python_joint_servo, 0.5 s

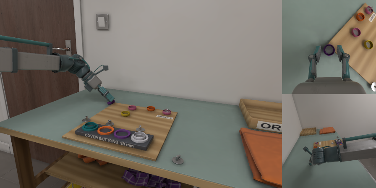R joints -78 82 125 147 -39 -59 45, 336 776 33, 62 29 -73, 65 -71 26, 48. Torso joints 597. Camera 768 -1 320, -31 91 -28, 94 33 3
arm.servo_j([-1.369, 1.424, 0.125, 0.147, -0.689, -1.034, 0.777])
arm.gripper.move(0.048)
torso.move(0.597)

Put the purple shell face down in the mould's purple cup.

arm.servo_j([-1.365, 1.418, 0.125, 0.147, -0.690, -1.027, 0.779])
arm.gripper.move(0.033)
